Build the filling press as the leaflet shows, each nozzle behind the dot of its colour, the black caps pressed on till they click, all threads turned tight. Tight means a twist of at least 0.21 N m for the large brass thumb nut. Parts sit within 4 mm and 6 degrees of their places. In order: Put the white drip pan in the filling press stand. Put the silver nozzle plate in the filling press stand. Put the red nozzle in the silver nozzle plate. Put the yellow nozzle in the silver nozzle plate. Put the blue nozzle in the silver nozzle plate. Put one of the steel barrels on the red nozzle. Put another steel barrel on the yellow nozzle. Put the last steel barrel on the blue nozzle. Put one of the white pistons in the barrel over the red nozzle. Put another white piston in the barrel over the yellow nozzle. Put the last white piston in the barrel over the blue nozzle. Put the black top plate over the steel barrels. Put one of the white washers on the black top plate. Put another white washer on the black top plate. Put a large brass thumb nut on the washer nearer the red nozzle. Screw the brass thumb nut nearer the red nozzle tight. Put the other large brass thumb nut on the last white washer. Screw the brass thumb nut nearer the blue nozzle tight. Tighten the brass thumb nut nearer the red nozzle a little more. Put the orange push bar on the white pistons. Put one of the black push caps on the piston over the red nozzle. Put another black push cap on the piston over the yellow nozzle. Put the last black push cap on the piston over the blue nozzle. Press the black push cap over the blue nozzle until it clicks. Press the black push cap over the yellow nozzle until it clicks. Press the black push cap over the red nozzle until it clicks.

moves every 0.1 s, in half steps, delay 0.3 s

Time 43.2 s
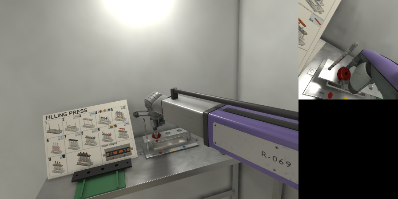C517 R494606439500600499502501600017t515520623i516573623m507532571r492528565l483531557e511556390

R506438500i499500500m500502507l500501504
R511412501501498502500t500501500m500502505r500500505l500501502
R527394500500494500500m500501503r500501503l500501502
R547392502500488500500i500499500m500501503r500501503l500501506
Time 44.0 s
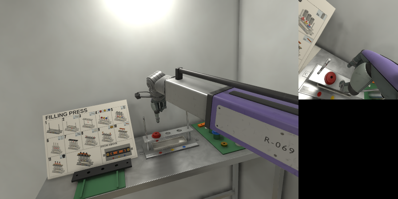C517 R500583439499600499497501600025t515517622i515579623m507535584r491531577l482532568e516539390

R621480511500472500500
R623494510500472500500
R624502511500470500500
R624508511502470499500
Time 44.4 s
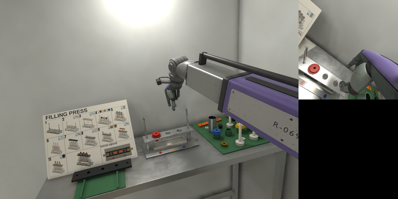C517 R520574441499600499480501598026t515517622i515579623m506536586r491531578l482532570e536529392

R622514513502470499500
R624520511500472500500
R621524511500472500500
R620526510500472500500
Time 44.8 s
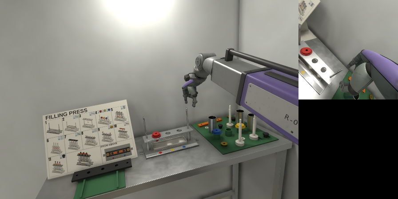C517 R547575444500600500459500591026t515517622i515579623m506536587r491531578l482532570e566530396

R621526511502470499500
R620528510500470500500
R618532511500472500500
R615538511500472500500
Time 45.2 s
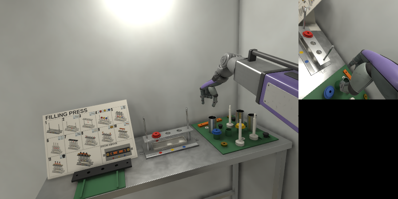C517 R567579446499600500444500583026t515517622i515579623m506536587r491531578l482532570e583533400

R611548509500474497500
R606560509500474497500
R589572508500478500500
R572586506500484500500
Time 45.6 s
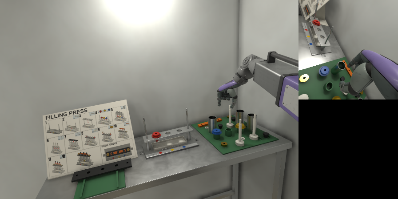C517 R589586448499600500429499571026t515517622i515579623m506536587r491531578l482532570e605539406

R545582503500490500500
R524566500
R507540499
R502516499
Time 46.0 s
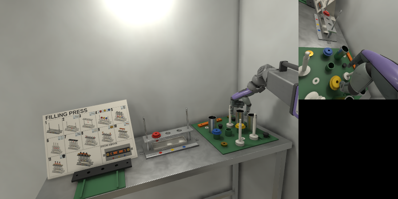C517 R606601450499600500420499561026t515517622i515579623m506536587r491531578l482532570e622550411

hold
hold
hold
hold
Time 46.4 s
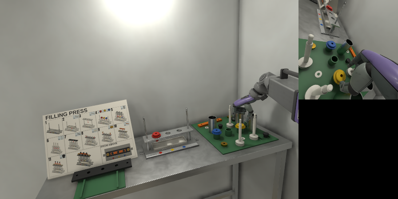C517 R608609450499600500420500560026t515517622i515579623m506536587r491531578l482532570e625558412

R499498498
R497500497
hold
R499498498
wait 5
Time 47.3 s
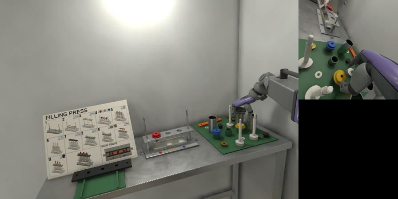C517 R607609450499600500420500560026t515517622i515579623m506536587r491531578l482532570e625558412

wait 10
R500512497
R499526498
R500534500
R500532500
R502524499
R500516497
hold
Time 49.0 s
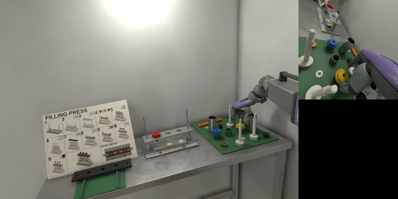C517 R607613450499600500420500560026t515517622i515579623m506536587r491531578l482532570e625562412

hold
hold
hold
Rt500502500i500502500
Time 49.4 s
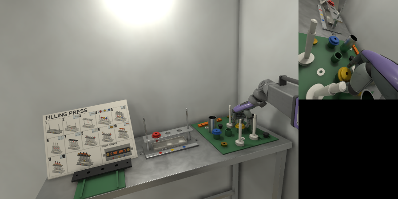C517 R607617450499600500420500560026t515517622i515579623m506536587r491531578l482532570e625565412

Rt500504500i500501500
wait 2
Rt500497500
Rt500497500
Rt500502500i500502500
Rt501509499i501497500m501500498r500499497l501500499
Rt501511498i501494500m501498496r500499496l501499496
Rt500507498i500496500
Rt500507499i500497500m500498496r500499496l501499496
Rt500510499i500493499m500499496r500499496l501500497
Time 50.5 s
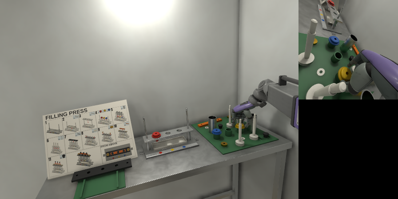C517 R607617450500600500420500560023t515520622i516579623m506536586r492531577l482532569e625565412

R500492500t500511499i500492499r500499496
R500474500t500513498i500491499m500499496r500499496l501500498
R500454500t501513497i500492499m500499496r500499496l501500498
R499436498t502514496i501491499m500499496r500499496l501500497
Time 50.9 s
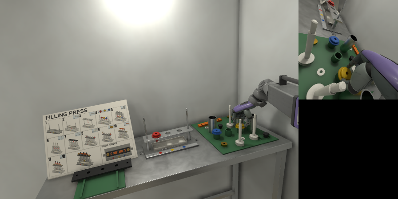C517 R607616450500600500420500560015t515524622i516574623m507534581r492530573l483531564e625565412

R493422498t501514496i501488498m500499496r500500496
R485404498t502515496i502486498m500500496r500500496l501500498
R469394495i501485498r500500496l500500498
R451394492500504500500m500500497r500500496l500500498
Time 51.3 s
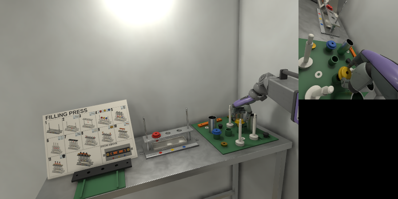C517 R607605450500600500420500560012t515527622i515574623m507532576r492529569l483531560e624556412

R431400491500506500500
R413414491500506500500i502485498m500500497r500500497l501500499
R401426490500508500500
R392440488500508500500
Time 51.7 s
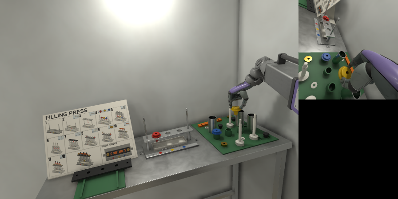C517 R598586449500600500421500561011t515527622i515574623m507532572r492529565l483531558e617539411

R388448487500508500500
R385458486500508503500
R383466488500510503500
R380472487501510502500
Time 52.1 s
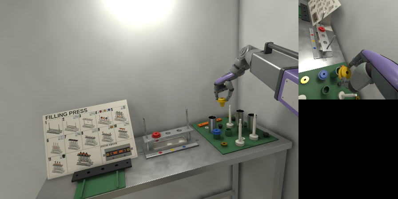C517 R578573447501600500424501565011t515527622i515573623m507533570r492528564l483531557e598528408

R378476487500510500500
R376482486500508500500
R378490487501508502500
R379500486501510502500
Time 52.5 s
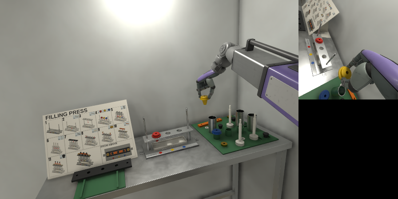C517 R554568445500600500429501570011t515527622i515573623m507533570r492528564l483531557e578524404

R380514487500510503500
R385532486500508503500t500515496
R397554489501508502500
R411576490501506502500
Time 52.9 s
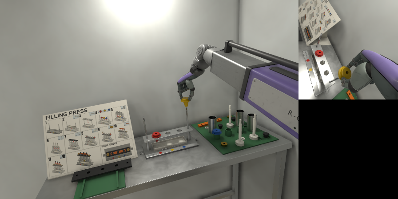C517 R534567443500600500433500574011t515527622i515573623m507533570r492528564l483531557e562523402

R432592493501506502500
R455602494
R478596496
R492574497
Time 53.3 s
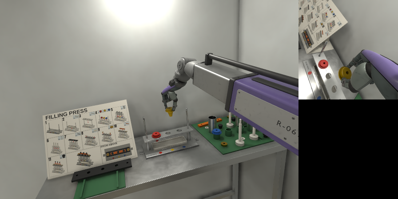C517 R514579442500600500436500577011t514527622i515574623m507533570r492528564l483531557e544531399

R500546497
R502520499
hold
hold
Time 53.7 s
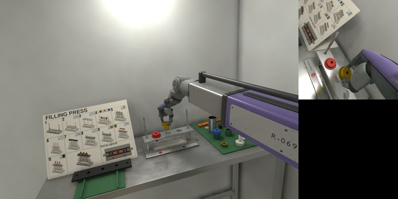C517 R509597441499600500437500578011t514527622i515574623m507533570r492528564l483531557e538549398

Rt503515496
hold
hold
R504496499
R506496498
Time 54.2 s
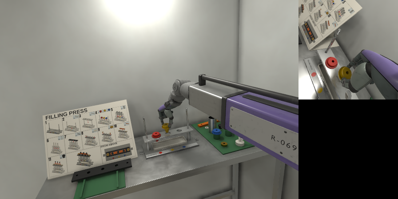C517 R509598441499600500437500578011t514527622i515574623m507533570r492528564l483531557e538549398

hold
hold
hold
R505502496
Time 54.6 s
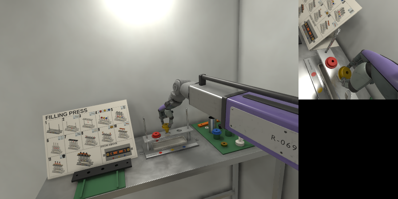C517 R509598441499600500437500578011t515527622i515574623m507533570r492528564l483531557e539549398

R508508493
R506512495
R503514497
R502522499
R502530499
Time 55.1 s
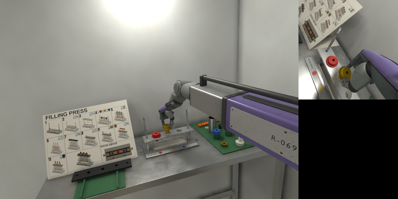C517 R510599441499600500437500578011t515527622i515574623m507533570r492528564l483531557e539550398

R503530497
R503522497
R502510499
R502502499
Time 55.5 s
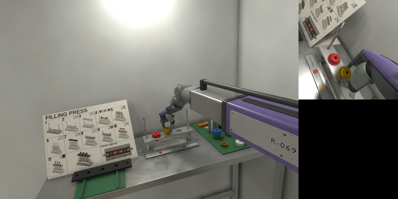C517 R510604441499600500437500578011t515527622i515574623m507533570r492528564l483531557e539554398

hold
hold
hold
Rt501507498i501492499r500500499
R502500499t500499500i500499500r500499500
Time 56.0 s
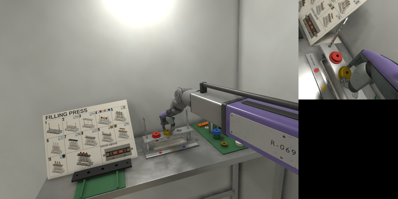C517 R510606440499600500437500578011t515527622i515574623m507533570r492528564l483531557e539557397

Ri500501500r499500500
Ri500501500r500501500
Rt500499500i500501500r500501500
Ri500501500
R503496500t500495500i500505500m500500501l500500501
R503492500t500489500i500507500m500501508r499500506l500499505
R503476497t500490500m500502509r499501507l499500508
R503456497t500495500i500501500m500502509r499501505l500500506
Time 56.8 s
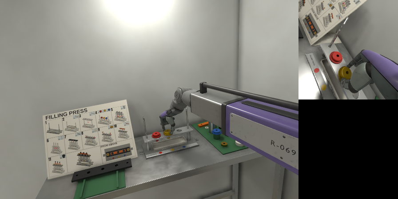C517 R510607440499600500437500578015t515525622i515576623m507533570r493529565l483531557e539557397

R507426499500502500500i500498500m499503508r500501503l500502508
R513404499t500501500i500497500m499502507r500501503
R528392499502506499500i499498500m500501503r500501503
R545394500503508495500m500501502r499501503
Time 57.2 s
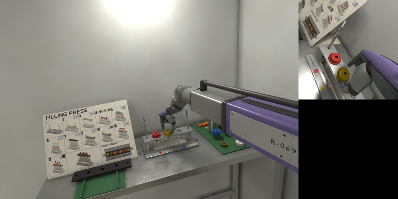C517 R510601440499600500437499578028t515515622i515582623m507534579r492530572l482530564e539550397

R567408500505514493500m500501502r499501503l500501502
R585422503506518492500i500499500l500501502
R603446503505520490500m500500502l500501502
R612466503506522489500
